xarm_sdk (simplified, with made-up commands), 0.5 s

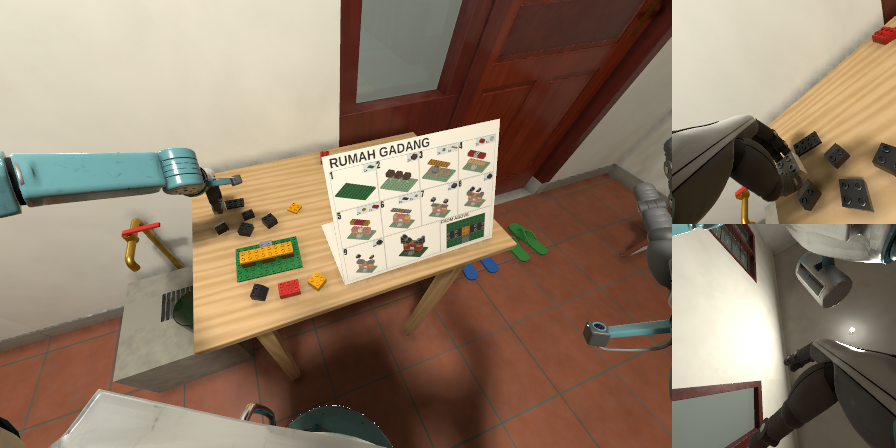R 377 -242 430, 90 21 38, -43 54 72, 96, tips 15 -12 123, 21 106 124, 4 106 125. L 563 390 82, 1 0 -100, -83 -55 -1, 26, tips 15 -26 124, 21 -67 125, 4 -67 125. Base. Head 10 52. Camera 154 12 585, 61 10 -78, 17 -99 0
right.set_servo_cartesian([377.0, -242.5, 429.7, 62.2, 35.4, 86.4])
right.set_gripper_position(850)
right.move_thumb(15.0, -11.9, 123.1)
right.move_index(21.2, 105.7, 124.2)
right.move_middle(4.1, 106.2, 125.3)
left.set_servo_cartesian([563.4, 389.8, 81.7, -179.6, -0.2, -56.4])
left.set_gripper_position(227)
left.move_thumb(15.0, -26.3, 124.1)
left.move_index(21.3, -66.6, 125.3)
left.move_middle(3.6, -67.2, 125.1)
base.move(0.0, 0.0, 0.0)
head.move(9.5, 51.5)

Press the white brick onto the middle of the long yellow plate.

right.set_servo_cartesian([376.9, -242.0, 430.0, 62.2, 35.5, 86.4])
right.move_index(21.2, 105.6, 124.3)
right.move_middle(4.0, 106.1, 125.3)
left.set_servo_cartesian([500.9, 285.5, 79.8, -179.9, 0.1, -61.8])
left.set_gripper_position(96)
left.move_thumb(17.9, -53.2, 114.7)
left.move_index(20.1, -47.3, 118.7)
left.move_middle(4.1, -57.4, 121.3)
base.move(0.3, -0.1, 0.0)
